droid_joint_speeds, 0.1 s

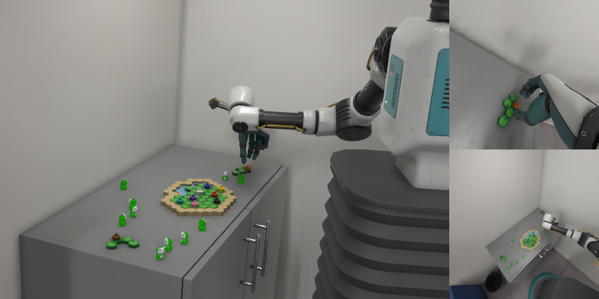R joints 1 48 90 15 -106 114, 309 -606 49, 0 0 -100, -49 -87 0, 35, tips 15 22 125, 24 72 125, 6 72 125, -10 41 66, -21 39 60. Torso joints 367. Base. Camera 390 1076 607, 0 -95 -31, -100 -2 7

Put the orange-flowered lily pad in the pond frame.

[-0.02, -0.10, -0.09, -0.10, 0.10, -0.01, 0.74, 0.000, 0.000, 0.000, 0.000, 0.000, 0.000, 0.000, 0.000, 0.000, 0.000, 0.000, 0.000, 0.000, 0.000, 0.000, 0.000, 0.000, 0.000, 0.00]
